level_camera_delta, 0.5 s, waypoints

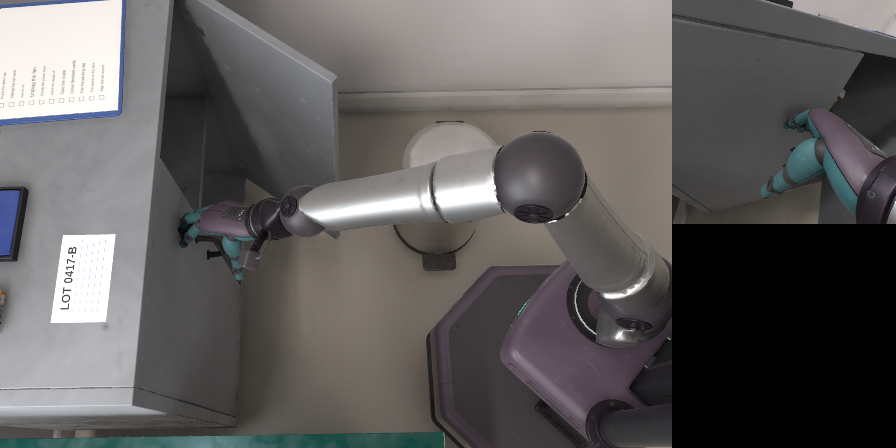R -225 1019 311, -33 89 -31, -85 -14 51, 96, tips 15 -12 123, 19 98 126, 4 106 125, -13 107 122, -28 104 102. Camera 1750, -1 94 34, 100 1 0

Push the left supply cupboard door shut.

R586484548478508496500t500500500i503510497m500500500r500500500l500500500
